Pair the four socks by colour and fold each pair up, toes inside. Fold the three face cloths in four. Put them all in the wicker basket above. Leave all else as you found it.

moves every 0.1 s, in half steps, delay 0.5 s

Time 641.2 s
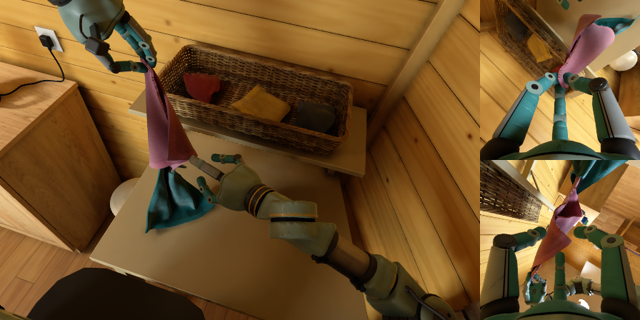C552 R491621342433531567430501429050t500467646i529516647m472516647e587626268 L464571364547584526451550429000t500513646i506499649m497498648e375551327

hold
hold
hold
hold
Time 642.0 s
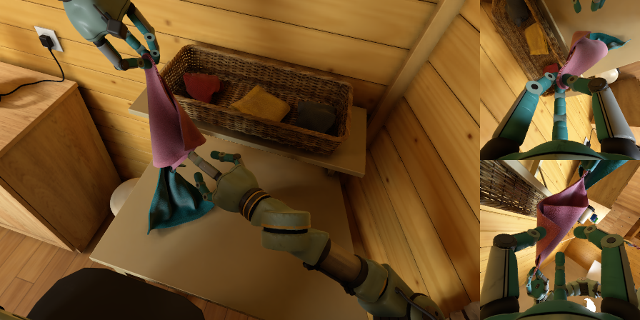C552 R490619343436525573425500434050t500467646i529516647m472516647e585631269 L465571366546585526471541414000t500511645i506499649m498499648e378548326

hold
hold
hold
hold
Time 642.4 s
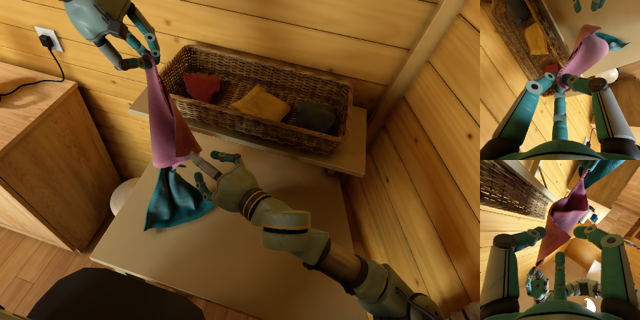C552 R490619343436525573425500434050t500467646i529516647m472516647e585631269 L465571366546585525471541414000t500511645i506499649m498499648e378548326

hold
hold
hold
hold
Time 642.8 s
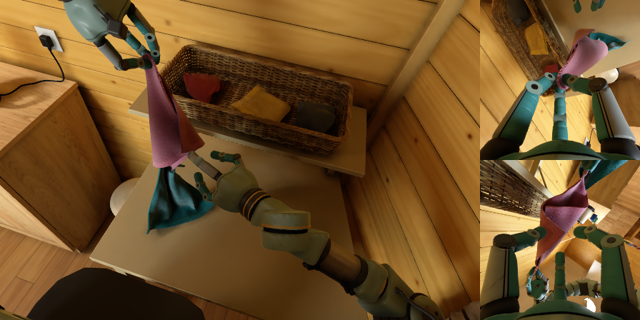C552 R490619343436525573425500434050t500467646i529516647m472516647e585631269 L465571366546585525471541414000t500511645i506499649m498499648e378548326

hold
hold
hold
hold
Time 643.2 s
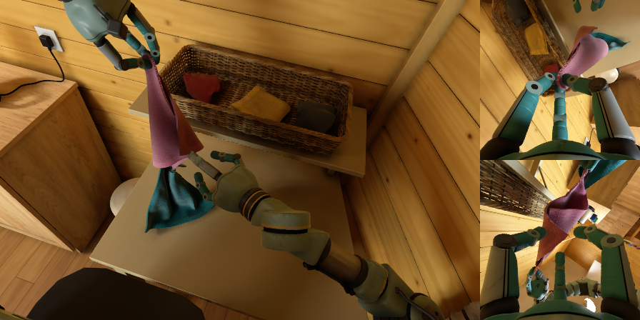C552 R490619343436525573425500434050t500467646i529516647m472516647e585631269 L465571366546585525471541414000t500511645i506499649m498499648e378548326

hold
hold
hold
hold
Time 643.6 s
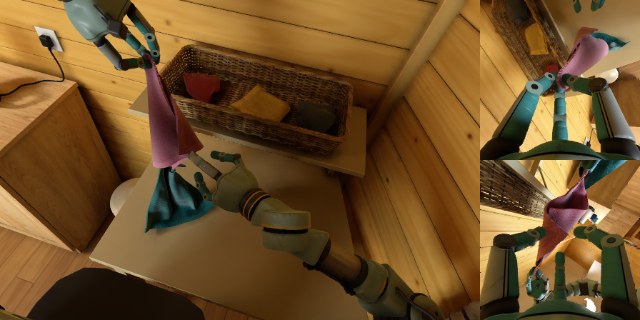C552 R490619343436525573425500434050t500467646i529516647m472516647e585631269 L465571366546585525471541414000t500511645i506499649m498499648e378548326

hold
hold
hold
hold
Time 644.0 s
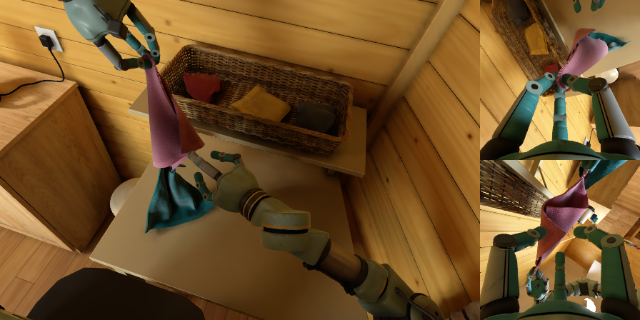C552 R490619343436525573425500434050t500467646i529516647m472516647e585631269 L465571366546585525471541414000t500511645i506499649m498499648e378548326

hold
hold
hold
hold
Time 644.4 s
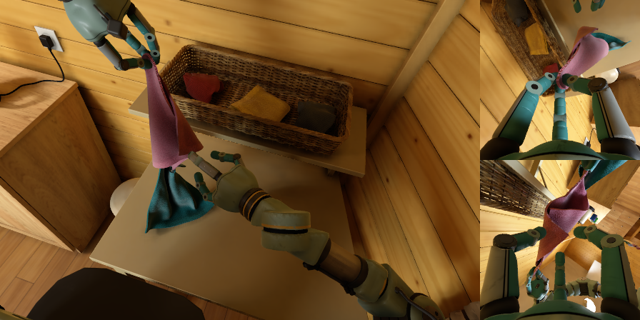C552 R490619343436525573425500434050t500467646i529516647m472516647e585631269 L465571366546585525471541414000t500511645i506499649m498499648e378548326

hold
hold
R498496498
R498488498e498494502 L498488498e503492505
